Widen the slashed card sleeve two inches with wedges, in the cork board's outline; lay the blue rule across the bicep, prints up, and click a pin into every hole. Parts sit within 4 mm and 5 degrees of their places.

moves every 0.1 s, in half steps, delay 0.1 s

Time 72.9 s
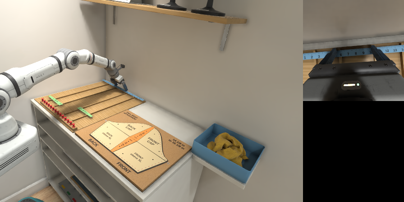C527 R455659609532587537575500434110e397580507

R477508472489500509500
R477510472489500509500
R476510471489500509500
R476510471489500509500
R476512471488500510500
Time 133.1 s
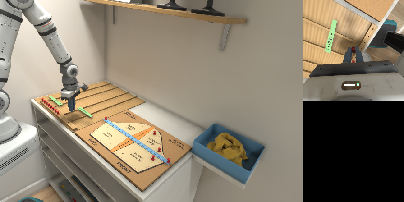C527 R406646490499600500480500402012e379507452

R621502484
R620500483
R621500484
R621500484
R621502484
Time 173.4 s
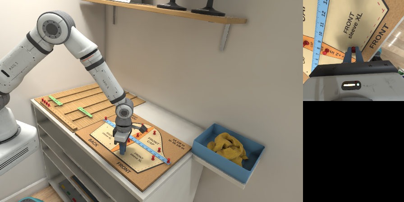C527 R482659429501600500481501402012e424528424

R498498501
hold
hold
hold
hold
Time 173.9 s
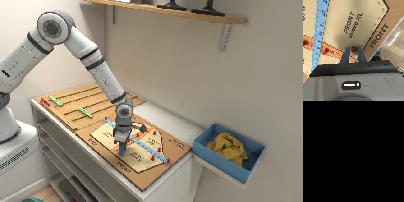C527 R482659429500600500481500402024e424528424

R500494500
R495470504
R484446513
R452448533
R422470553
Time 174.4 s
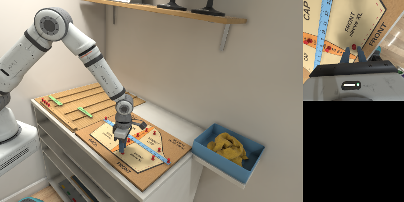C527 R481654430500600500481500402024e420524424

R405490567
R402496569
R403498568
R403500568
R403500568
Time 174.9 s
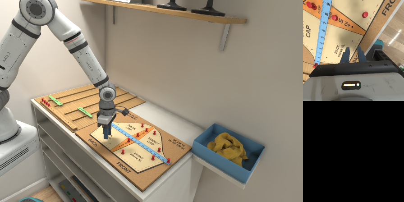C527 R459650445500600499481499402024e407515432

R402500569
R403500568
R403500568
R403500568
R402500569
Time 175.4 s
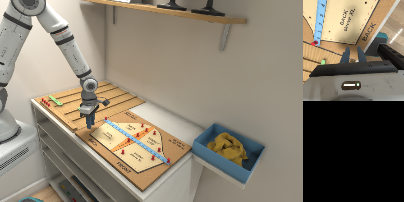C527 R435650462501600499481499402024e394510441

R402500569
R403500568
R405500570
R403500571
R403500571
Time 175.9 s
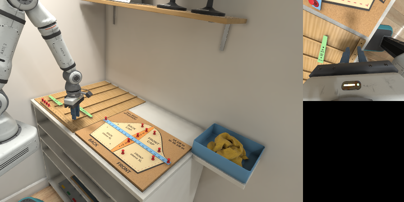C527 R410650479501600499481499402024e382508449

R402500569
R403500571
R403500571
R403500571
R403500571
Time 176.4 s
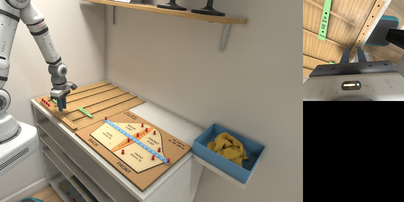C527 R386650496501600499481499402024e370508458

R403500571
R407502570
R421510559
R442516542
R469514525
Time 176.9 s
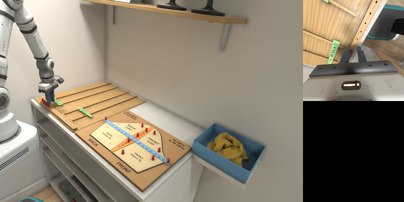C527 R363650512501600499481499402024e358511467

hold
hold
R500498500
hold
R500506500
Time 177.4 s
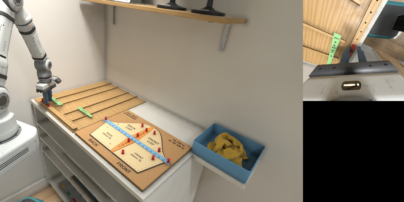C527 R359652515500600499481499402024e357512470

R500516500
R500524500
R499526498
R499520498
hold
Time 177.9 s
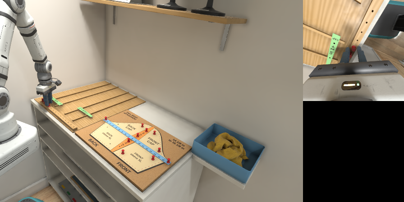C527 R359656516500600499481499402024e357515473

R500504500
hold
R500500500502500499476
hold
hold
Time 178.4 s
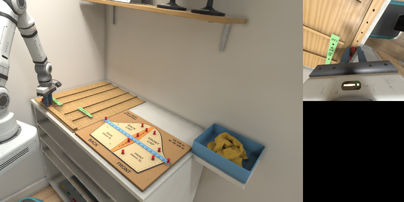C527 R359658515500600500481500402024e357515474

hold
hold
hold
hold
hold
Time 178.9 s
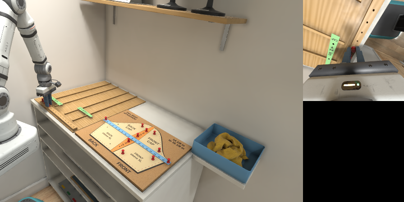C527 R359657515501600500481500402012e357515474

hold
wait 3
R503470497
R512444493
R541438474
R570458453
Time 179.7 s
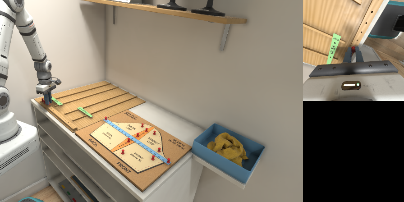C527 R359652515501600500481500402012e357512469

R590478442
R596492437
R596500437
R597502439
R599500438
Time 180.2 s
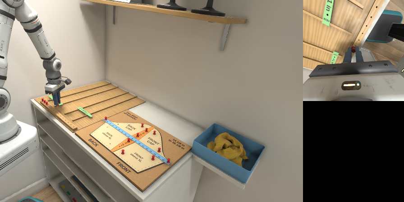C527 R380646502500600501481501402012e366507457

R599500438
R598500436
R598500436
R599500438
R599500438
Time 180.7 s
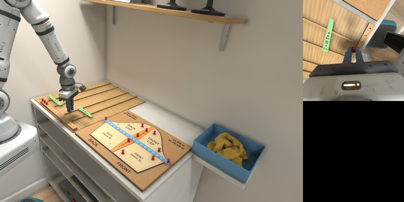C527 R404646486500600501481501402012e377506450

R599502438
R599500438
R599500438
R599500438
R599502438
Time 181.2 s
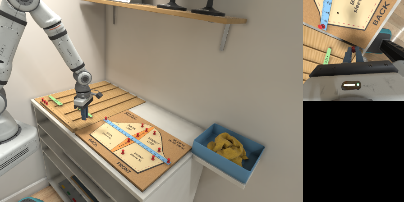C527 R429646471500600501481501402012e389508443

R599502438
R599500438
R599500438
R599500438
R599502438
